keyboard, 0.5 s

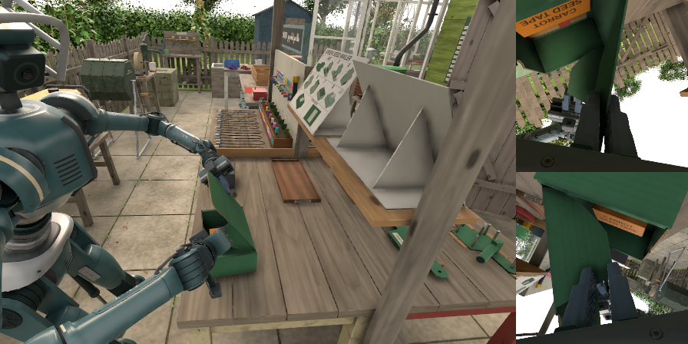R -82 505 551, 14 43 89, -79 59 -16, 14. L -82 486 741, 42 33 -84, 79 -59 16, 7. Base. Camera 648, 2 48 88, 100 -5 0

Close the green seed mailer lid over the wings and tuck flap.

R> a1 r32 s15 k3 e1 l7 x14 L> a17 f18 s3 i3 l14 x7
